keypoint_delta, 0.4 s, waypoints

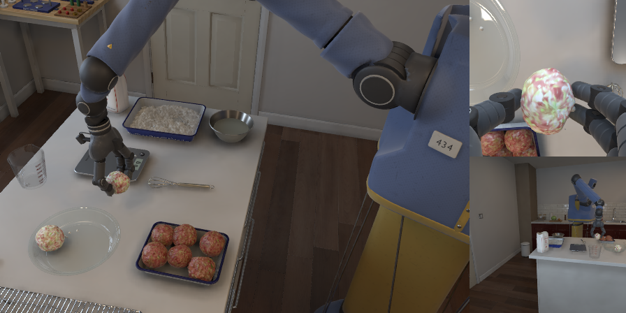R -293 866 939, 15 99 -6, 34 0 94, 53, tips 0 -39 177, 15 37 178, -15 37 178. Base. Camera 1890, 4 62 78, 100 -6 0

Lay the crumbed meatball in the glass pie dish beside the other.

R492493341494503522430503502t500504500i500497499m500496499 B500500500
